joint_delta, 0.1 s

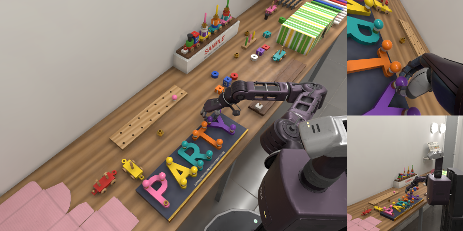R joints 107 135 -114 130 71 -51 3, 241 -431 75, 0 0 -100, 100 -6 0, 18, tips 12 22 105, 20 52 105, 5 53 105, -9 36 47, -18 35 43. Torso joints 646. Base. Camera 370 271 994, 3 -61 -79, -100 -4 -1

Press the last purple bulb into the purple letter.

R502499488496492508500485t501516496i499491497m500492496r500499501l501500500 B500500500
